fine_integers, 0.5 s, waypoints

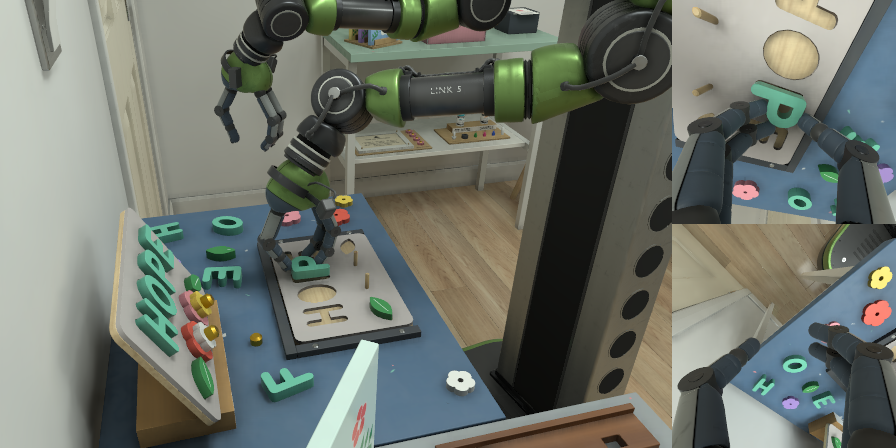R 447 -292 882, 0 0 -100, -69 72 0, 50, tips 0 -34 145, 12 33 147, -12 33 147. L 463 -13 798, 0 0 -100, 100 7 0, 25, tips 0 22 145, 12 -24 147, -12 -16 145. Base. Camera 709 667 1268, -35 -79 -50, -91 41 0
44681,-29168,88246,-11706,29110,-23,5032,0,-3402,14542,1152,3340,14658,-1151,3340,14658,46294,-1263,79777,21413,22984,81,2523,0,2244,14462,1152,-2390,14694,-1151,-1589,14464,0,0,0

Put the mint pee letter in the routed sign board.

44688,-29135,88248,-11708,29112,-29,5082,0,-3429,14545,1151,3371,14669,-1151,3371,14669,46183,-1221,78833,21254,23128,64,1099,0,1593,14299,1151,-1283,14385,-1151,-1508,14440,-46,48,1
